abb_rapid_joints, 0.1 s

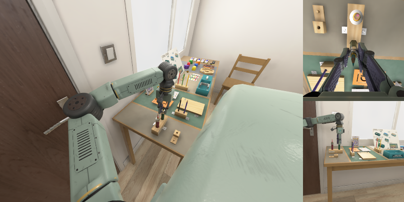R joints 12 99 79 100 79 100 142, 458 -445 114, 0 0 -100, 97 26 0, 21. Torso joints 612. Base. Camera 213 -64 552, 52 -58 -63, -75 -67 0
MoveAbsJ [11.7,99.0,78.5,99.8,79.1,99.6,141.6], vmax, fine, tool0;
g_MoveTo 21.1;
Set_torso [611.9];
Set_base [0.0,0.0,0.0];

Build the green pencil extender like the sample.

MoveAbsJ [12.0,98.0,77.6,99.8,80.1,100.8,162.4], vmax, fine, tool0;
g_MoveTo 36.3;
Set_base [-0.1,-0.1,0.0];
